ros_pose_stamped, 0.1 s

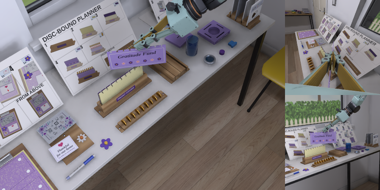R 1085 105 271, 50 63 -59, 79 -62 1, 0. Camera 374 698 1186, 46 -37 -80, -69 -72 -6
pose: {position: {x: 1.0848, y: 0.1046, z: 0.2714}, orientation: {x: -0.802, y: -0.392, z: -0.407, w: 0.194}}
gripper: {position: 0.0003}

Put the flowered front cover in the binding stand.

pose: {position: {x: 1.0884, y: 0.1265, z: 0.2706}, orientation: {x: -0.762, y: -0.457, z: -0.394, w: 0.234}}
gripper: {position: 0.0000}
